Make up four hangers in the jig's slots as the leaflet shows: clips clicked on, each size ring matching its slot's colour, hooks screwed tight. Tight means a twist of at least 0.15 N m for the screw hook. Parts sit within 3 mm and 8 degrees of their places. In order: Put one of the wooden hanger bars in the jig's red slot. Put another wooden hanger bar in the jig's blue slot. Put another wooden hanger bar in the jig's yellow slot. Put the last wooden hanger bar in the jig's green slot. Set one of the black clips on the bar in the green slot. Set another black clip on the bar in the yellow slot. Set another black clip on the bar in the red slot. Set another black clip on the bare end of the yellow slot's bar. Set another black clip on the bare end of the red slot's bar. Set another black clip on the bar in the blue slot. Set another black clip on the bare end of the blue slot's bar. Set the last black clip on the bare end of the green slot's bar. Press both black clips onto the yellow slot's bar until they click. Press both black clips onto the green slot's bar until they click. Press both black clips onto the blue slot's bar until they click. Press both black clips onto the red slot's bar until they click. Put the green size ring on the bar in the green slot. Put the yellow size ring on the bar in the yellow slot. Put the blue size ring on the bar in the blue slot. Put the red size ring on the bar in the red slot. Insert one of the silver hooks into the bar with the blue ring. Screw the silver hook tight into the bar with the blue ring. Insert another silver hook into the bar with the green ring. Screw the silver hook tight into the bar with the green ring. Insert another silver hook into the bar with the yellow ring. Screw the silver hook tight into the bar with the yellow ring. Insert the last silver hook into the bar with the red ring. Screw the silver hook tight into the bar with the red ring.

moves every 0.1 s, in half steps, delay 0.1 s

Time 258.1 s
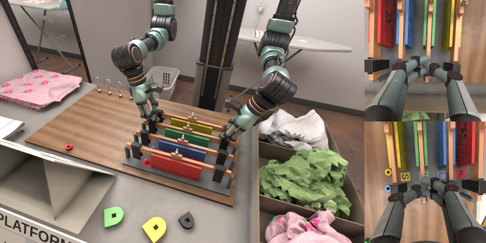C540 R481614387534593489471499404000t500497643i512500644m488497643e484557469 L543614368460591512529500596000t500503643i512500645m488503642e590557436

R498486494 L498486494
Lt500481489m500511494
hold
Lt500485491i500510494m500508496
Rt500515491i500489494m500492496 Lt500492495i500506497m500503499
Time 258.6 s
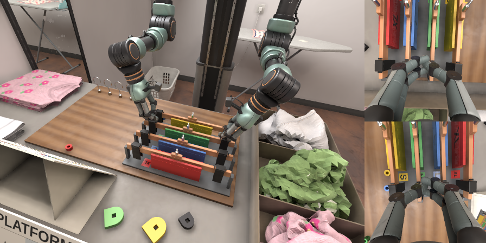C540 R480611385534593489471499404000t500497643i512500645m488497643e483557468 L542611365460591512529500596000t500503643i512500645m488503643e590557434

R500498500t500509495i500494497m500497499 L500498500t500498499i500501500m500498502
R500494502t500502498i500499499m500502501 L500494502t500503501i500497501m500494503
R498490494t500498500i500502501m500506502 L500490496
R490492471t500498500i500502501m500505502 L494492472m500495502
R482496451m500505502 L488496453
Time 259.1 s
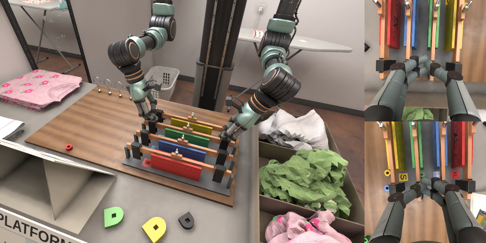C540 R480610384534593489471499404000t500495644i512502645m488499644e483556467 L542610365460591512529500596000t500506644i512497646m488500644e590557434

R484502453502500500500 L488502451t500501500
R487508465t500499500 L491508463m500495502
R493510483m500505502 L497510484i500501500
R498512498 L500512500500500500500
R500514504 L500514504
